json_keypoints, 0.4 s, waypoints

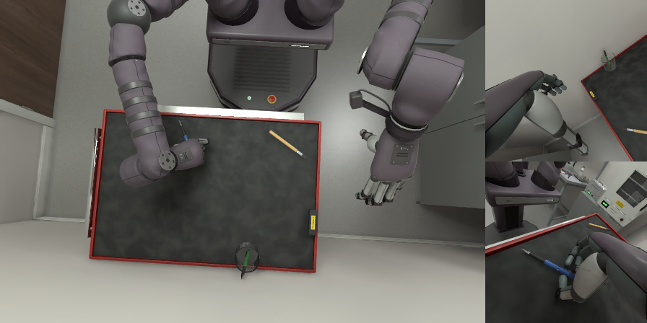R 596 -230 3, -11 -5 -99, -42 91 0, 10, tips 16 23 122, 16 60 122, 7 35 80, -9 32 70, -22 31 62. L 644 193 313, 0 0 -100, -100 0 0, 114, tips 15 24 137, 21 -109 141, 4 -109 141, -13 -110 136, -28 -111 118. Camera 718 -56 1011, -9 -1 -100, -6 100 -1
{"right": {"points": [609.4, -224.1, 121.7, 602.5, -243.8, 2.6, 590.0, -217.0, 2.6], "thumb": [15.9, 23.2, 121.8], "index": [16.2, 60.4, 122.5], "middle": [6.5, 35.1, 79.5], "ring": [-9.1, 32.3, 70.0], "little": [-22.2, 31.4, 62.4]}, "left": {"points": [644.2, 193.1, 433.2, 577.0, 193.1, 313.3, 711.2, 193.1, 313.1], "thumb": [15.0, 24.4, 137.4], "index": [21.1, -109.3, 140.6], "middle": [4.0, -109.3, 140.5], "ring": [-12.5, -110.0, 135.9], "little": [-28.1, -111.1, 118.1]}}

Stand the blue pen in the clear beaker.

{"right": {"points": [608.9, -223.6, 112.3, 602.1, -242.3, -6.8, 590.4, -217.5, -6.9], "thumb": [16.0, 25.8, 121.5], "index": [16.2, 57.7, 122.4], "middle": [6.9, 35.2, 79.8], "ring": [-9.1, 32.3, 70.1], "little": [-22.3, 31.7, 61.9]}, "left": {"points": [644.1, 193.1, 433.2, 576.9, 193.0, 313.3, 711.1, 193.1, 313.2]}}
